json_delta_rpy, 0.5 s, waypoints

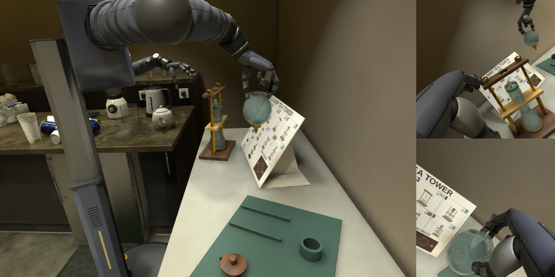R 458 -350 1215, 0 1 -100, 93 -37 0, 47, tips 14 13 124, 24 75 126, 5 74 125, -10 43 56, -22 42 51. L 405 256 1191, 20 -52 -83, -53 65 -54, 96, tips 15 12 123, 21 -106 124, 4 -106 125, -13 -107 122, -28 -104 102. Camera 27 -992 1383, 34 86 -37, 92 -39 -7

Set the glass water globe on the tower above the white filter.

{"right": {"position": {"x": 28.6, "y": 179.4, "z": 68.6}, "rotation": {"roll": 0.6, "pitch": 0.1, "yaw": 10.3}, "grip": 0.33, "thumb": {"thumb_x": 2.2, "thumb_y": 30.0, "thumb_z": -5.9}, "index": {"index_x": -1.7, "index_y": -15.6, "index_z": -3.2}, "middle": {"middle_x": 0.8, "middle_y": -14.3, "middle_z": -5.1}, "ring": {"ring_x": -0.2, "ring_y": -0.2, "ring_z": -0.1}, "little": {"little_x": 0.4, "little_y": 0.0, "little_z": -0.1}}, "left": {"position": {"x": -0.1, "y": 0.3, "z": -0.1}}}
